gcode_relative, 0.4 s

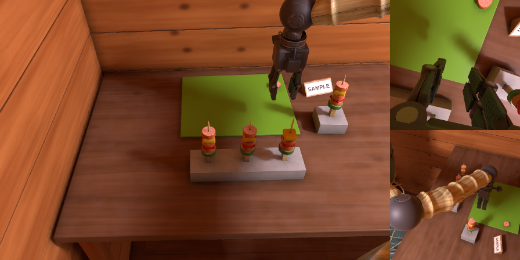R 725 -289 125, 0 0 -100, -37 -93 0, 43. Base. Camera 128 192 725, 66 -23 -72, -36 -93 -4

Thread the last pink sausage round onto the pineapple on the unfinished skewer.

G91 G1 X80.4 Y-45.6 Z-18.6
